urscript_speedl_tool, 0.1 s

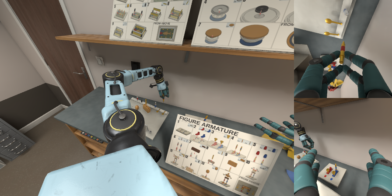R 513 318 244, -10 8 99, 100 0 10, 112, tips 19 -66 131, 19 66 131, -19 66 131, -19 -66 131. L 145 462 607, 39 92 -4, 26 -6 96, 4, tips 18 8 131, 19 -12 132, -19 -5 130, -19 5 130. Base. Head 72 38. Camera 655, 0 62 78, 100 0 0

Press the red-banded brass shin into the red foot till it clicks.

speedl(in_tool([0.000, 0.000, 0.000, 0.00, 0.00, 0.00]), a=5) # right
rq_move(0) # right
set_thumb([0.000, 0.000, 0.000]) # right
set_index([0.000, 0.000, 0.000]) # right
set_middle([0.000, 0.000, 0.000]) # right
set_ring([0.000, 0.000, 0.000]) # right
speedl(in_tool([-0.220, -0.043, 0.111, 0.13, 0.10, 0.23]), a=5) # left
rq_move(255) # left
set_thumb([0.000, -0.010, -0.010]) # left
set_index([0.000, 0.019, -0.010]) # left
set_middle([0.000, 0.019, -0.010]) # left
set_ring([0.000, -0.019, -0.020]) # left
set_base([0.000, 0.000, 0.00])
set_head([0.00, 0.00])
